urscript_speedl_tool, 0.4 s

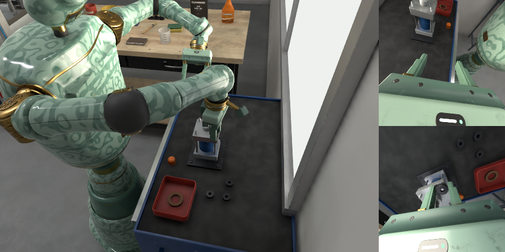R 51 653 614, 0 100 0, -38 0 -92, 30. L -16 643 887, -18 64 -75, -97 -1 22, 70. Base. Camera 795, -4 71 70, 100 5 0

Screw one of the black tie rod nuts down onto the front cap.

speedl(in_tool([-0.001, 0.000, 0.000, 0.00, 0.00, 0.79]), a=5) # right
rq_move(222) # right
speedl(in_tool([0.000, 0.000, 0.000, 0.00, 0.00, 0.00]), a=5) # left
rq_move(93) # left
set_base([0.000, 0.000, 0.000])
